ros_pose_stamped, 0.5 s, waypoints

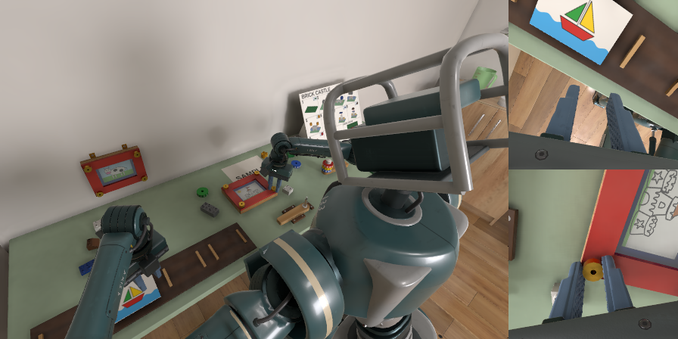R 452 -115 40, 1 1 -100, 87 49 1, 20. L 298 404 132, -1 0 -100, 31 -95 -1, 31. Base. Camera -73 397 726, 61 -47 -64, -58 -81 5
right_pose: {position: {x: 0.4525, y: -0.1147, z: 0.0401}, orientation: {x: 0.506, y: 0.862, z: 0.008, w: 0.001}}
right_gripper: {position: 0.0205}
left_pose: {position: {x: 0.2984, y: 0.4038, z: 0.1322}, orientation: {x: -0.988, y: -0.156, z: 0.007, w: 0.002}}
left_gripper: {position: 0.0305}
base: {forward: 0.0000, left: 0.0000, turn_left: 0.000}

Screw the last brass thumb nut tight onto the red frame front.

right_pose: {position: {x: 0.4524, y: -0.1147, z: 0.0361}, orientation: {x: 0.570, y: 0.822, z: 0.008, w: 0.002}}
right_gripper: {position: 0.0089}
left_pose: {position: {x: 0.2984, y: 0.4037, z: 0.1321}, orientation: {x: -0.988, y: -0.156, z: 0.007, w: 0.002}}
base: {forward: 0.0002, left: -0.0001, turn_left: 0.000}
